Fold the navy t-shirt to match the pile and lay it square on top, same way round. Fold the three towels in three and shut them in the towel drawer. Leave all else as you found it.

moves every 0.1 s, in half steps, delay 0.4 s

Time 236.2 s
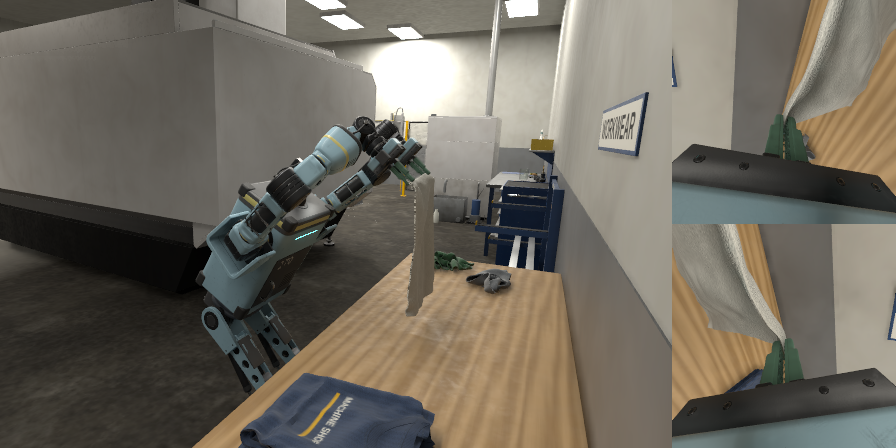C512 R555541566568566468560425473004e467546542 L580543622568566468440575527004e542546705

hold
hold
hold
hold
hold
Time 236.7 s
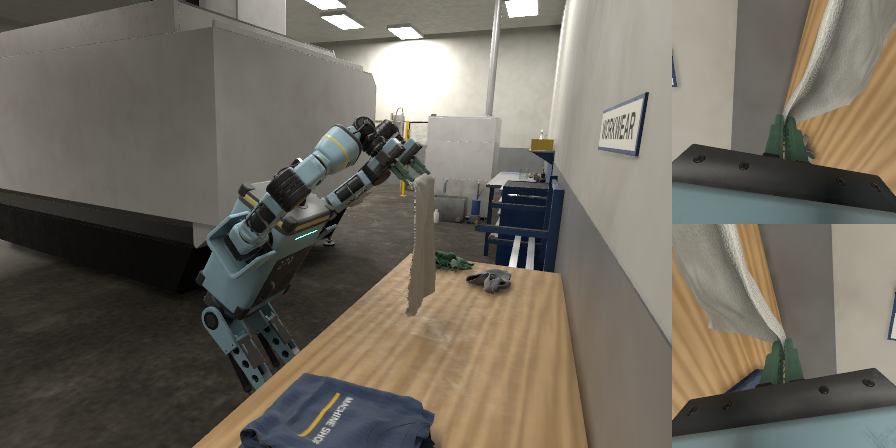C512 R555541566568566468560425473004e467546542 L580543622568566468440575527004e542546705

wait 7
R479514509502500502500 L479512509502500502500
R460528517503500504500 L458526517503500504500
R456532516503500506500 L453532520503500504500
R460532515503500506500 L461532517503500506500
R468532512503500506500 L470534512503500506500
R475534509505500507500 L475534509503500506500
R481536508505500507500 L479534507505500507500
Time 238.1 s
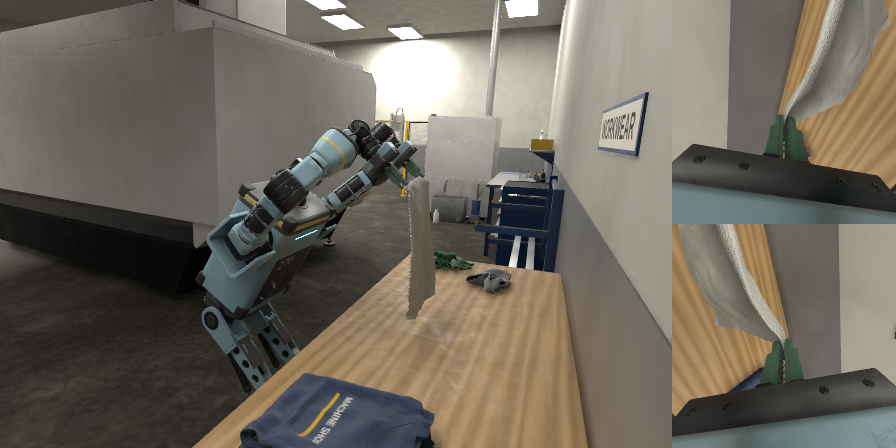C512 R549545568567567469561426472004e465547540 L574547625567567469439574528004e543546707

R485536506503500508500 L483534506505500507500e503504506
R489536505503500508500 L489536505503500506500e503506506
R496536503503500506500e497510492 L496536503503498506500
R502538498e497512490 L504536499
R509536495e501514490 L511534495
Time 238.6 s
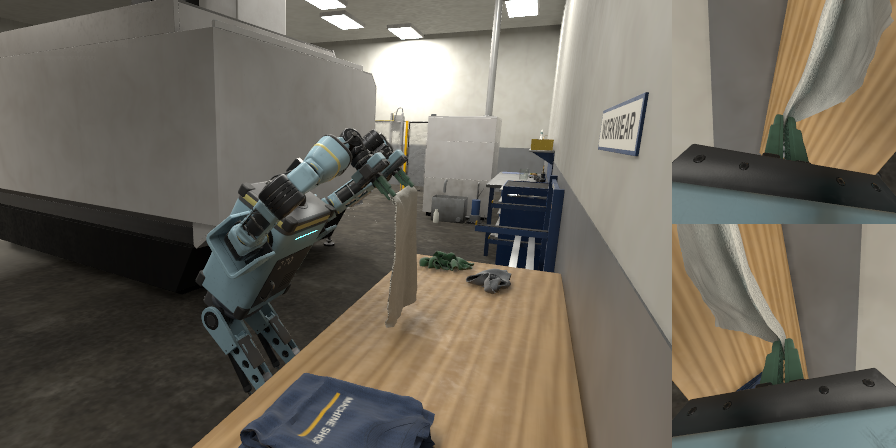C512 R541555571563572471566431470004e462551535 L567556628563572472434569530004e544549711

R519538490502500502500 L519536492500502502500
R526538489 L526538487
R530538488 L532538486
R532538486 L532540486
R534538484500498498500 L534538484498500498500
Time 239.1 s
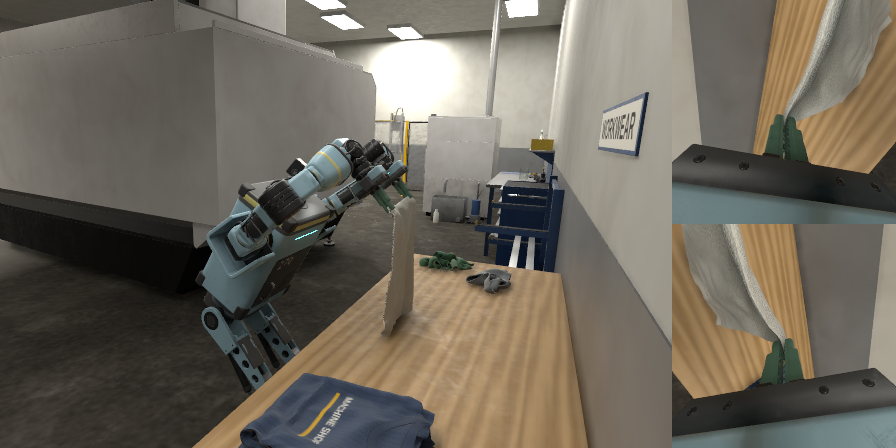C512 R542565571560575473568434469004e462554533 L567566628561575474432566531004e546552712

R537538483499498496500 L539536483499500496500
R539538481499500494500 L541538481499500496500
R543540481499502494500 L543538479499500494500e511520495
R547540480497500496500 L547538480499500494500e509518493
R547540480497500496500 L547538480497500496500
